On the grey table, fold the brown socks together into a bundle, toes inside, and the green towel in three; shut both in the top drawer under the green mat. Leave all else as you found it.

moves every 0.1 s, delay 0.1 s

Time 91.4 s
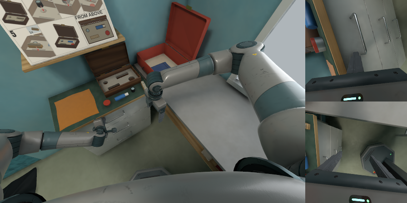C555 R505664341500600500555500416110e586571346 L412708355476561575519579442000e371610278 E492555

hold
hold
L503499495501499501500
L508498487501499501520
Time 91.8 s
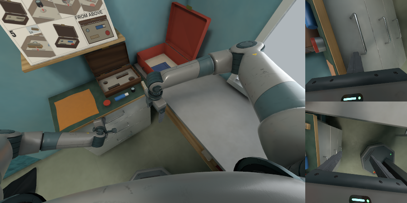C555 R505663341500600500555500416110e586571346 L412708354476561575519579442000e371611278 E492555

L517494474
L524488463501500500526e501507493
L530481455
L532475450
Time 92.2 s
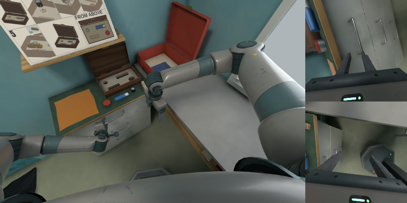C555 R505663341500600500555500416110e586571346 L419705345475560576519580443040e371613275 E492555

L531470451
L528469456e501506493
L522474466
L516480476500500501500
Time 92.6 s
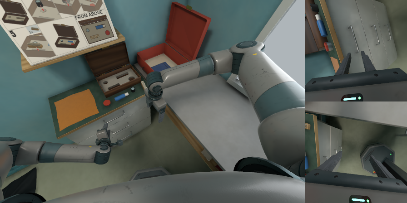C555 R505663341500600500555500416110e586571346 L427697331475560576519580443040e371615272 E492555

L509488486
L505494493
hold
hold
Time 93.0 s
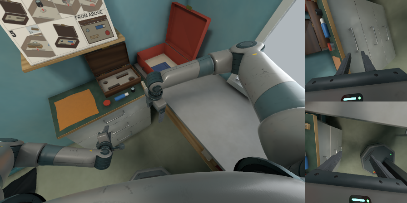C555 R505664341500600500555500416110e586571346 L430694328475560576519580443040e371616272 E492555

hold
hold
hold
L501499499
L502499499
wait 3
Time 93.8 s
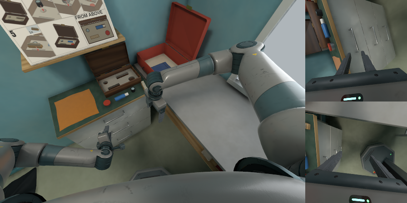C555 R505664341500600500555500416110e586571346 L430694327475560576519580443040e371616272 E492555

hold
hold
hold
hold
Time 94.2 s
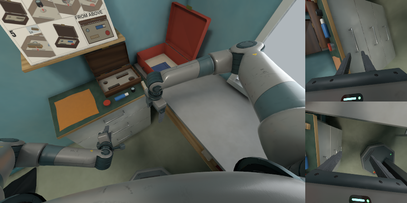C555 R505664341500600500555500416110e586571346 L430694327475560576519580443040e372616272 E492555

hold
hold
hold
hold
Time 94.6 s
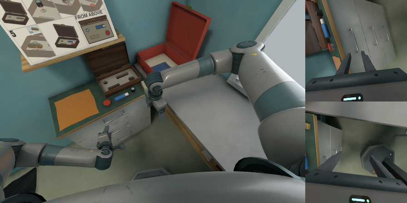C555 R505664341500600500555500416110e586571346 L430694327475560576519580443040e372616272 E492555

done
